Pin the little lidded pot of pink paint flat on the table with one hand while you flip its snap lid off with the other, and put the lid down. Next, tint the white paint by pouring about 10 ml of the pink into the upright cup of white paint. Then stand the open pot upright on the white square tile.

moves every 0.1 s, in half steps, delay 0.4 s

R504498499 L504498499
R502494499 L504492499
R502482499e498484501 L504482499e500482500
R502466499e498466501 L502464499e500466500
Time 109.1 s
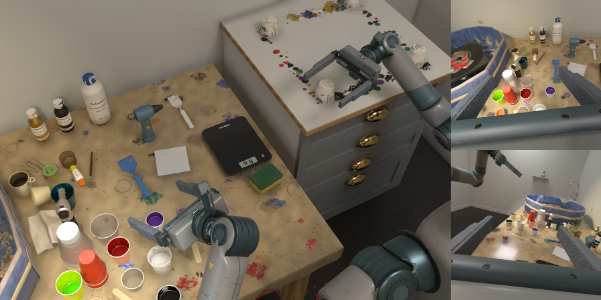C552 R562767510423507436436498577128e667805503 L455744402435550558569505572128e484768302

R504448499e498452501 L502448499e498450501
R504436499e497444503 L503436497e495442506
R504440499e497446503 L504438499e495444504
R504446499e496448501 L504444499e497448503
R504452499e497450499 L504450499e500450500
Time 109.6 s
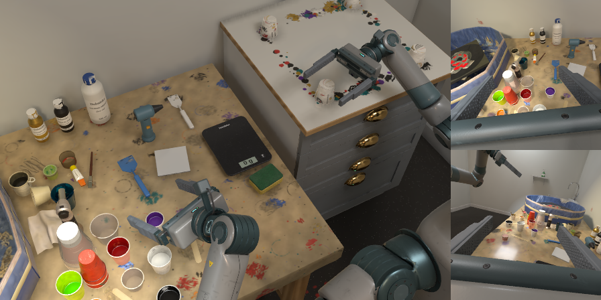C552 R561764510423507436436499577128e667802503 L455742402436550558569505572128e484765302

R504446499e497448499 L504446499e500448500
R501446497e498446501 L504446499e500446500
R501446497e498448501 L504446499e500448500
R502450499e498450501 L504450499e500450500
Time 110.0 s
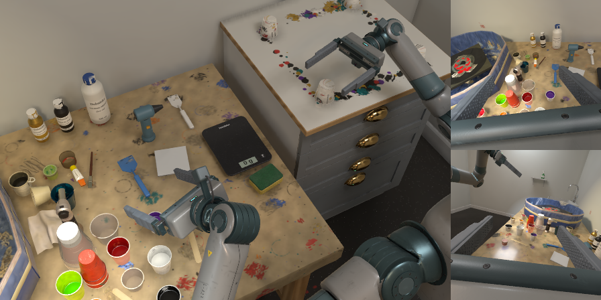C552 R562754510423507436436498577128e667793503 L455731402436550558569505572128e483755303

R504458499e497454499 L502456499e503456497
R504470499e499466496 L504470499e505466494
R504486499
L504494499
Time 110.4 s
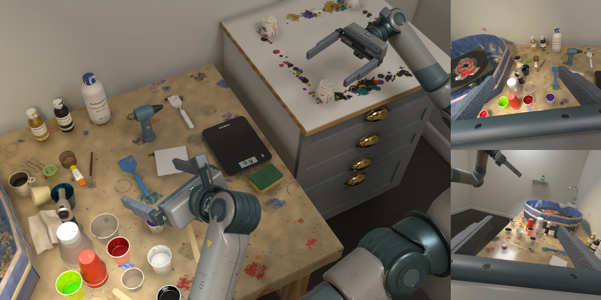C552 R562745510423507436436498577128e667783503 L455722402436550558569505572128e483746303

hold
hold
hold
hold
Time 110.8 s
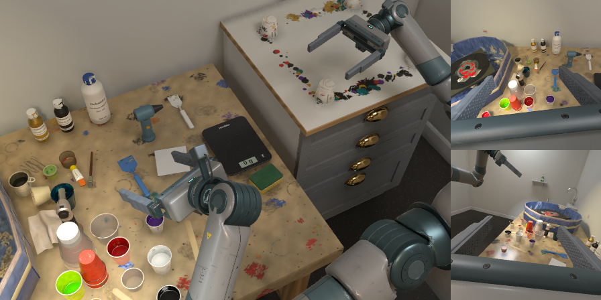C552 R562739510423507436436498577128e667777503 L455717402435550558569505572128e484740302

R499504490502500499460 L504508501502502499460
R490514480503502497460 L508524504504504499460
R478530463504502492460 L509550508506510498460
R466544446507504489472 L512574513508514498470
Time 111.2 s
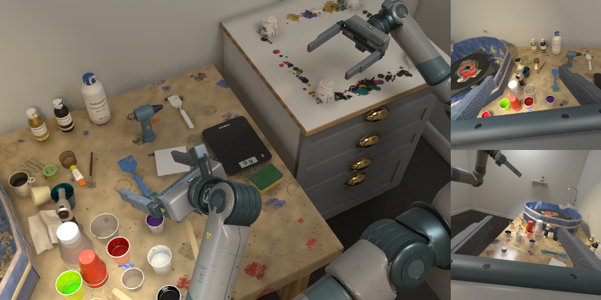C552 R562739510423507436436498577128e667777503 L455717402436550558569505572128e484740302

R454558429510506484500 L516598516511518494500
R447566418512506484500 L519614519513520494500
R446572414511506482500 L519622521515522493500
R445576413511506482500 L522624522515522493500
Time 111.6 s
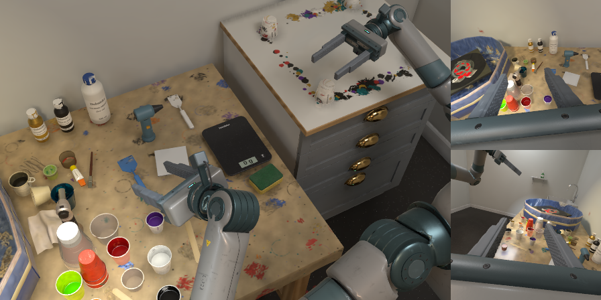C552 R559743506423510437437499577061e667779502 L455723403438549561572503570060e486744300

R443574413513508481500 L522624522515522493500
R442574411513508481500 L521624521515522493500
R445574413513508481500 L521624521515522493500e590558467
R445574413513506481500 L523622520515522495500e574510449
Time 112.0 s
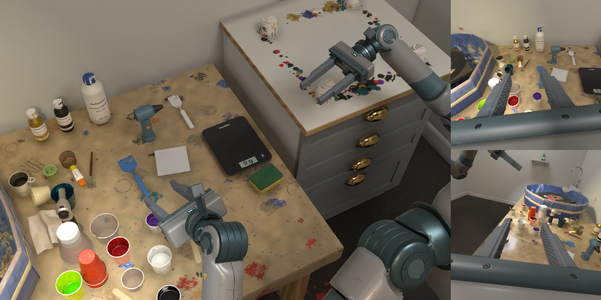C552 R548757490422524442440500580060e665785497 L458746407449546573580494559058e502767292

R445574413511506482500 L530618514513520496500e557480442
R445574413511506482500 L538614507510516499500e543460442
R443574413513508481500 L554606498508508504500e541462449
R443574413513508481500 L568598491505504509500e549474455
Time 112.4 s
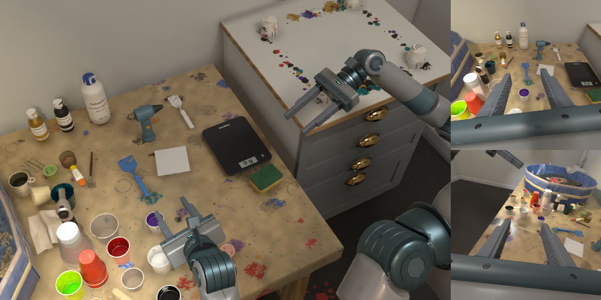C552 R538769476423536447444501583060e662787495 L461766411460541582586487548058e515778288

R445574413513508481500 L583592484504500511500e566500464
R447574412513508481500 L591586482502498512500e582522474
R445574413513506481500 L595584480500496515500e597536482
R446572414513506481500e421522429 L595584480500494515500e603540488
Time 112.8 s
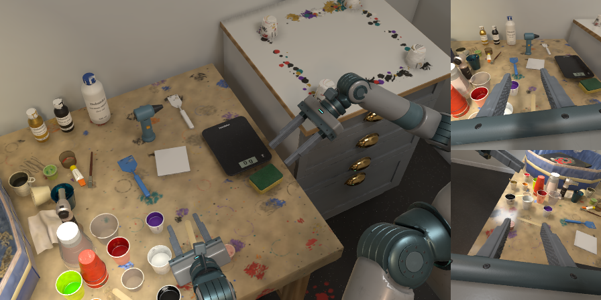C552 R527782461426549453447501585060e653790490 L468787412467536587590485540058e525774278

R446572416511506482500e417540396 L591584482500494515500e604538492
R447572420512508484500e421544384 L584584486500496513500e599536500
R450574428508506487500e437530402 L568584491499498511500e582536507
R455572439507504489500 L551584501499498509500e562536516
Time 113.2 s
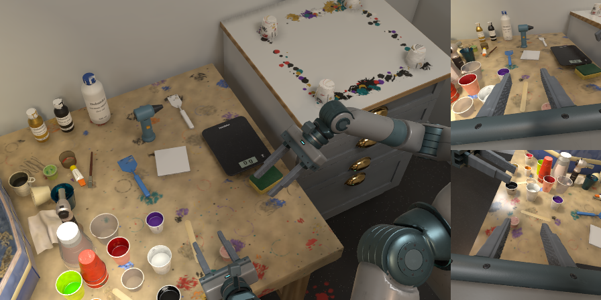C552 R517796445431560460451501587060e642792483 L483803409462532587590492542058e539777273

R463568455 L532578509
R471558467503502497500 L517570514
R478544478 L508552512
R487528485 L503534510
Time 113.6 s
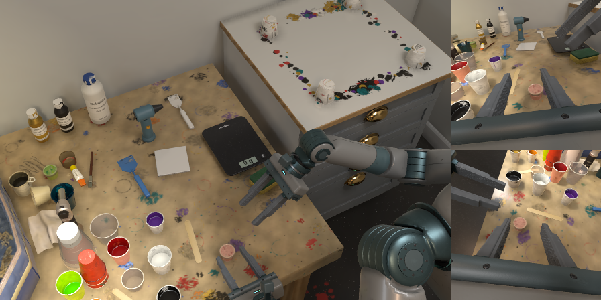C552 R507810431436569466454500589060e628798465 L497818407457529586589498545058e558784272

R495514491 L501516504
hold
L502500499
hold
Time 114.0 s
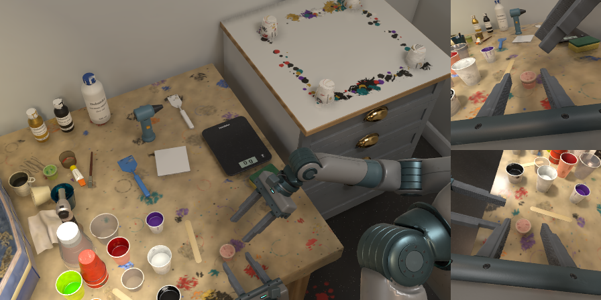C552 R502820426437571468455500589060e624800458 L499830409456528585589500545058e564790277

hold
hold
hold
R504494501 L504496499
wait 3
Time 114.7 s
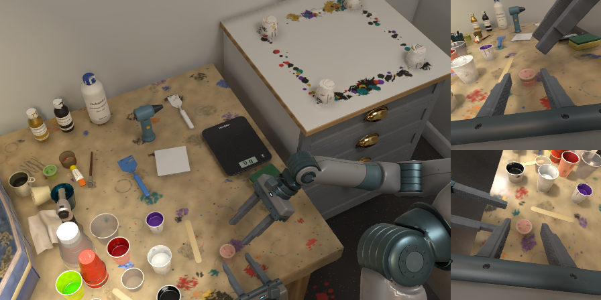C552 R501821425437571468455500589060e623801456 L499831409457529586589500545058e564791277

hold
R501500497 L501502502
R499502496 L498510507
R496508495 L492524515
R494514495 L488534523
R494518494 L484540530
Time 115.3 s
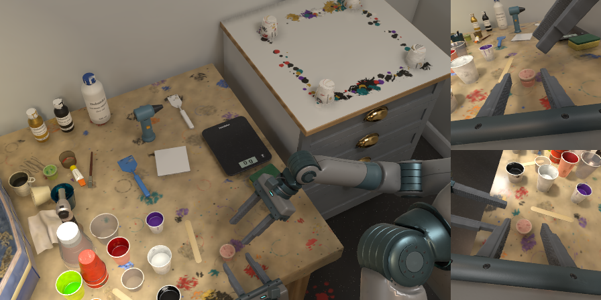C552 R501821425437571468455500589060e624801456 L500831409457529585589500545058e564791277

R492522494 L485540532
R491522492e496498499 L484534535
R491524492e494494506 L485526532
R492520494e495494506 L487518531
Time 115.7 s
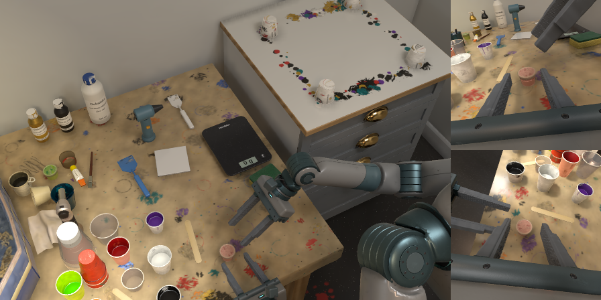C552 R500822425437571468455500589060e623801455 L498835412457528586589500545058e563794280

R492518496e496496499 L488514527
R494512495e494494502 L492508519
R497506497e496492508 L495506512
R499502498e497492509
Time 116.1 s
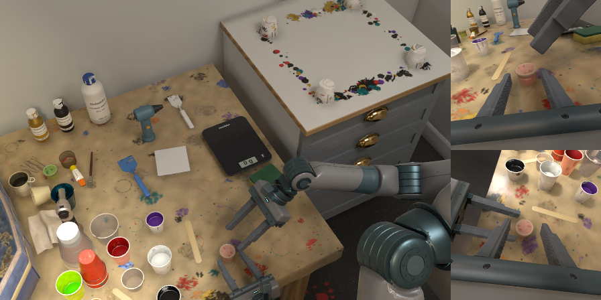C552 R498827423437571468455500589060e622801455 L495842418457528586589500545058e560800287

hold
hold
hold
R499502498 L502500499500500500492
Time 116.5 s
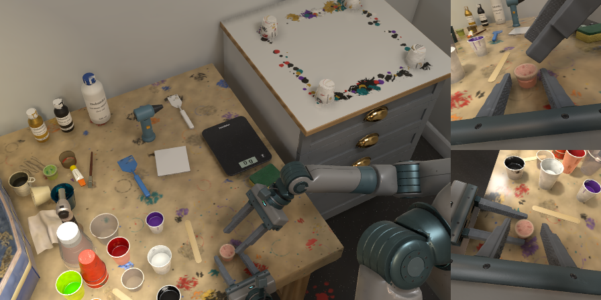C552 R497829423437571468455500589060e622800456 L493844422457528586589500545058e558803290

R497508497
R492516494 L502502499500500500492
R489524493e492492501
R487532492e488486508 L502500499501500502492
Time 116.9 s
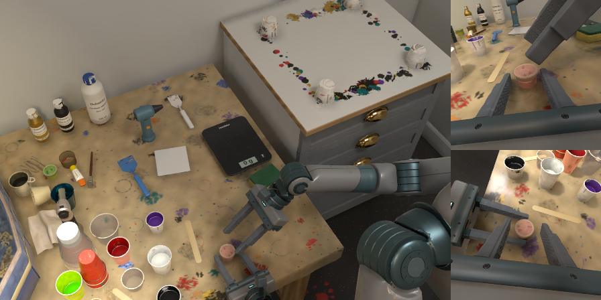C552 R497830423437571468455500589060e622799456 L493844422457529585589500545058e558803291

R485532492e485486507
R487528494e486488502 L503498501500500500492
R489522493e488490502
R492514494e489488506
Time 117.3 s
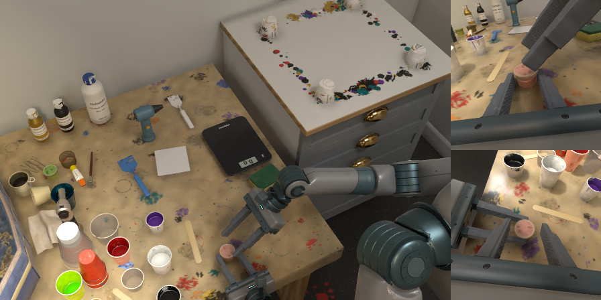C552 R495834422437571468455500589060e620798456 L493845422457528586589500545040e558803291

R496508495e492488509 L502498499500500500492
R499502498e494490508
hold
hold
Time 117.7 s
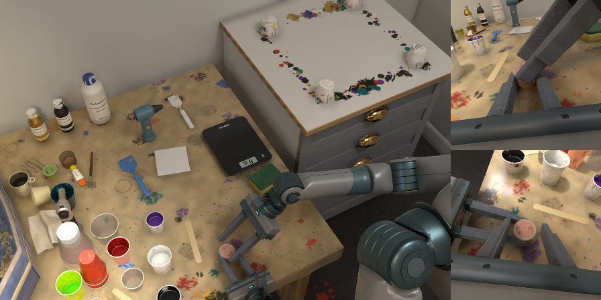C552 R492839421437571468455500589060e618796457 L493845422457528586589500545036e558804291

L502500499500500500492
hold
R502498499500500500492
L502502499498500501500
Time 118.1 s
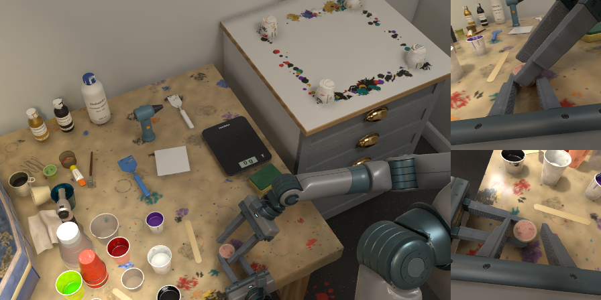C552 R492840420437571468455500589060e618795458 L493845422457528586589500545034e558803291

R502498499500500500492
L502504499
R502498499500500500492 L502508499497500499500
L502510499496500499500
hold
L502512499495500497500
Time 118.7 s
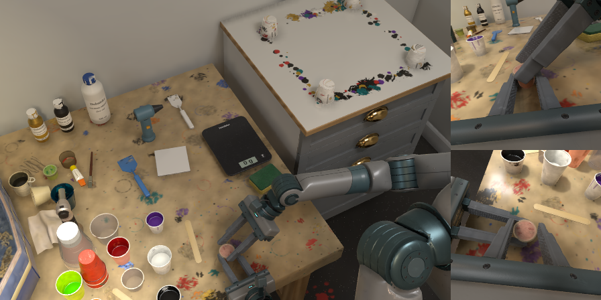C552 R492840420437571468455500589047e618795458 L493845422457528586589500545034e558804291

L502514499
R502498499499500504500
R502496499496500508500 L502516499
R502492499495500510500 L501518497493500498500
R502490499494500513500
R502488499492500515500
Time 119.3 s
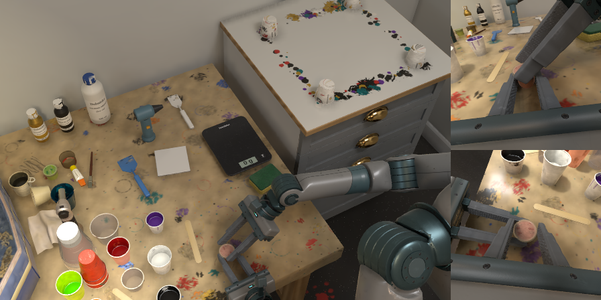C552 R492840420437571468455500589046e618795458 L493845422457528586589500545034e558803291

R502486499492500515500
R502482499493500517500 L502516499
R502480499493500517500
R502476499491500518500
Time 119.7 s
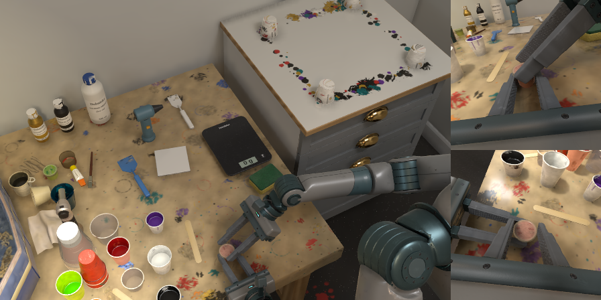C552 R492840421434567467455500589046e620797458 L493845422457529586589500545034e557803291

R502472499492500515500
R501470497 L501512497
R499468496496498508500 L499508496497498497500
R501474497 L499506496497498499500
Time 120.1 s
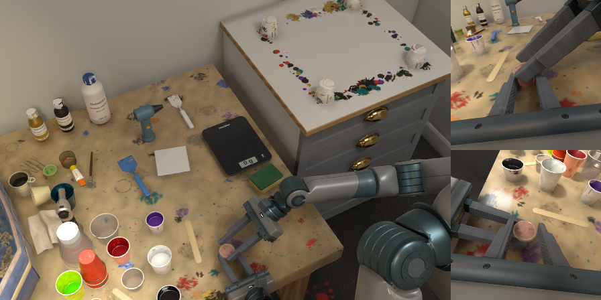C552 R492839421428560464455500589046e624801457 L493845422457529586589501545034e557803291

L499502496500498500500
hold
R502496499
hold
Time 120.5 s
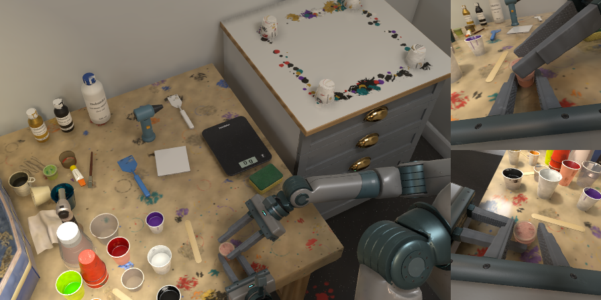C552 R492836420425554462455500589046e627802457 L493845423457529586589500545034e557803291

hold
hold
R507496502500500500506 L501502497497500499506
R513496506
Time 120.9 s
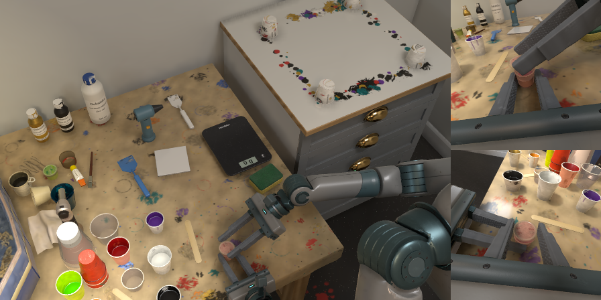C552 R492835421425553462455500589046e627802458 L493845423457528586589500545034e558804291

R523494512503498497500
R533494517508496491500e510488530
R543496522512494484500e503476543 L499496496500498500506
R550502524516490476500 L499488496
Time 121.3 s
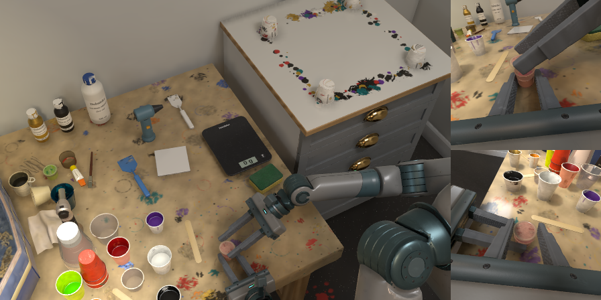C552 R492834421425553462454500589046e627802458 L493845423457529586589500545034e557804291

R553508527519488469500 L494470494497498499500
R555514527523486466500 L487454492496498499500
R555516529525486465500 L475436487495494497500
R553516529525484465500 L462428481492492494500
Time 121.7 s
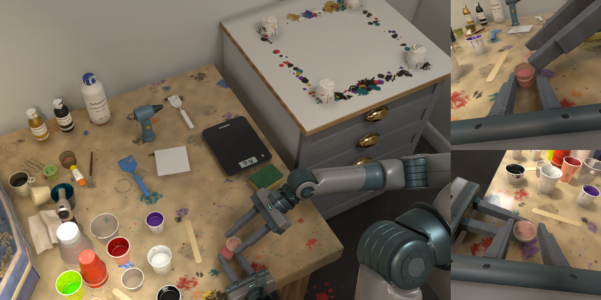C552 R498834424429560463452499588046e629801462 L493845422457529585589500545035e557803291

R553516529524484463500 L450426474489488493500
R554514531524486463500 L440432469487486492500
R554516531525486465500e464448518 L428444464486484490500
R553516527523486467500e466454513 L420456458484482490500
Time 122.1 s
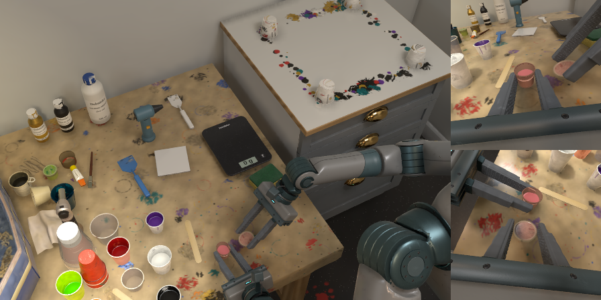C552 R507837429446577467445497583046e627794470 L489837421455532583588500547035e554800288

R543518522519488473500e470464505 L412468455482482491500
R533522517514492479500 L410478453482482491500e423448495
R522524510 L415482456484484490500e428448498
R512524505505498494500 L427486460486484490500e439454500
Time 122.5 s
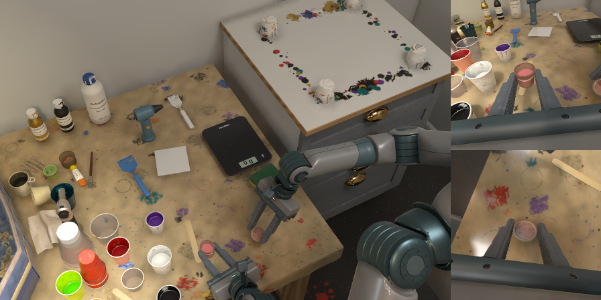C552 R516840434467591475437498578046e621785474 L478826415451542577584499555035e541792284

R507518502 L444488469489488493500e454464502
R504512499 L464490478492492496500
L481494487
R501506497
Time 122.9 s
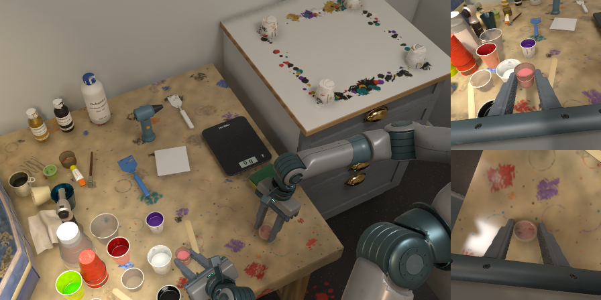C552 R521844437479596481433500575046e617781475 L462823407447552567578499563035e527782282

L499498498500498500500
L502498499
hold
hold
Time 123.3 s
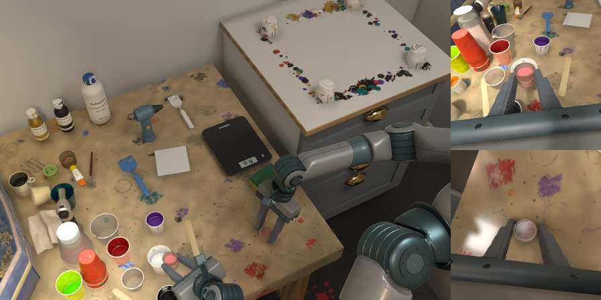C552 R522846438479596482433500574046e617781474 L456821404445557562575500566035e521776282

hold
hold
hold
hold
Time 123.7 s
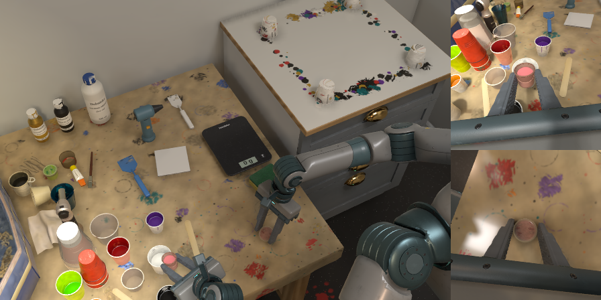C552 R522847437479596482433500574046e617782474 L455821404445557561574500567035e521777283

hold
R502498499500500500520 L499498503495500497500
L494500508491500492500
L486502515485500486500
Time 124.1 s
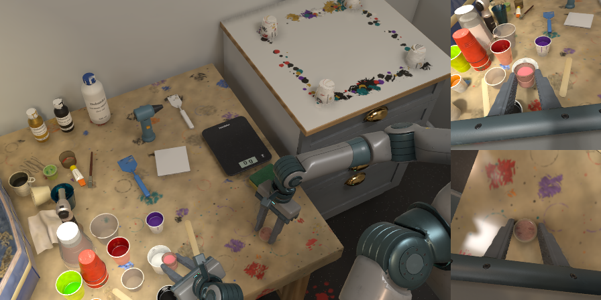C552 R522847437479596482433500574046e617782474 L455821404445557561574500567035e521777283

R502496499 L479502521479500479500
R503492501 L478502524473500475500
R505484503 L481502521469502474500
R512472505 L487500512468500472500e393406566
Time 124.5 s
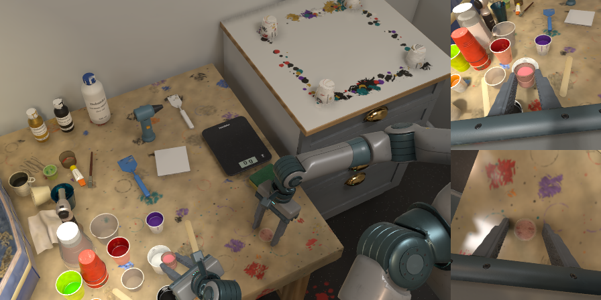C552 R522847437479596482433500574066e617782474 L455822405447560560574500567035e518775283

R518458505499500503500 L497498505468500472500e407406565
R528444508495500506500 L502498499468500472500
R537436509494500506500 L505496496469500474500
R541434510492500509500 L505494496471500476500
